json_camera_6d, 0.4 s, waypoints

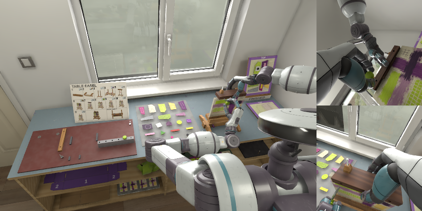R 501 -87 1299, -35 75 56, -23 -65 73, 54, tips 21 15 153, 30 89 155, 6 90 155. L 450 -10 1220, -23 -66 71, -54 70 47, 18, tips 21 -38 153, 34 -76 155, 9 -77 154. Base. Camera 1112, 2 -75 -67
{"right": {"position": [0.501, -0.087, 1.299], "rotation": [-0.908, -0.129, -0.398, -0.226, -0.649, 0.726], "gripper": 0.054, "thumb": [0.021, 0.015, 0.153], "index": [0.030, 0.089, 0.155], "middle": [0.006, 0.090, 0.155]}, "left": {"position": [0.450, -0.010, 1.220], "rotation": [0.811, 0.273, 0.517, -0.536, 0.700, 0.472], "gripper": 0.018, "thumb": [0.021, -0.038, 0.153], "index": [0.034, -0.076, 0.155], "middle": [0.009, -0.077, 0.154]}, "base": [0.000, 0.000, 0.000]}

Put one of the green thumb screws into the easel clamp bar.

{"right": {"position": [0.501, -0.086, 1.299], "rotation": [-0.908, -0.129, -0.399, -0.227, -0.649, 0.726], "gripper": 0.039, "thumb": [0.023, 0.048, 0.147], "index": [0.030, 0.067, 0.149], "middle": [0.006, 0.078, 0.151]}, "left": {"position": [0.449, -0.013, 1.222], "rotation": [0.812, 0.274, 0.516, -0.536, 0.701, 0.471], "gripper": 0.004, "thumb": [0.022, -0.050, 0.150], "index": [0.032, -0.069, 0.153], "middle": [0.009, -0.072, 0.153]}, "base": [0.000, 0.000, 0.000]}
